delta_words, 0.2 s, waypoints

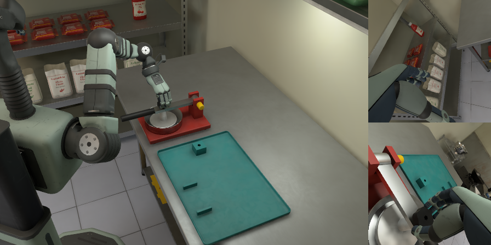R -84 787 1076, 1 100 0, 59 0 -81, 37, tips 13 12 104, 18 62 105, 3 62 105, -10 57 102. L -652 595 1234, 0 100 0, -33 0 -94, 81, tips 13 10 103, 18 -89 104, 3 -89 105, -11 -90 102. Base. Camera 915, 0 64 77, 100 1 0

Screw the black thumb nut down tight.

R left 2 away 2 ccw 27 open 14t499493500i500507500m500506500r500510500 L near 1 tipaway 0
